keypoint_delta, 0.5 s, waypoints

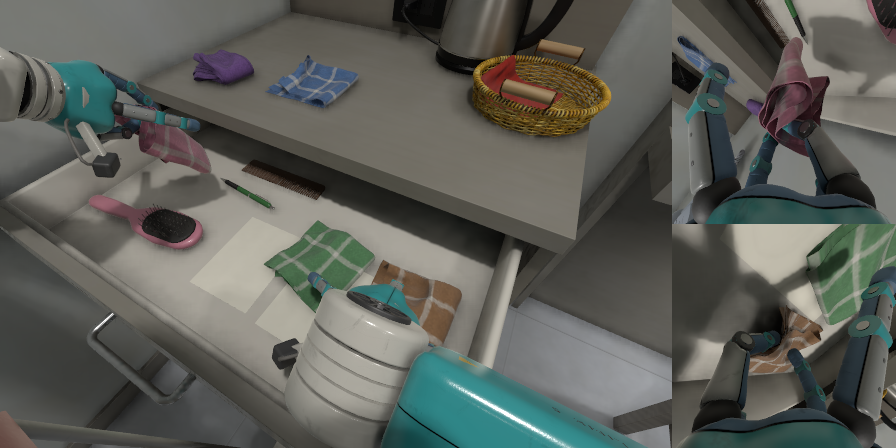R 56 373 177, 21 82 53, 47 -56 69, 16, tips 0 -15 123, 96 0 109, 0 15 123, -96 0 108. L -265 234 408, 25 63 74, -21 78 -59, 0, tips 0 2 124, 75 0 122, 0 -10 128, -83 0 119. Base. Head 31 49. Camera 411, 0 75 66, 100 0 0

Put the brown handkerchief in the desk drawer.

R498474493499497504498502496t500500500i501500499m500500499r500500500 L500500500500500500500500500t500484489i500500500m500530480r498500498 B500500500 E499499
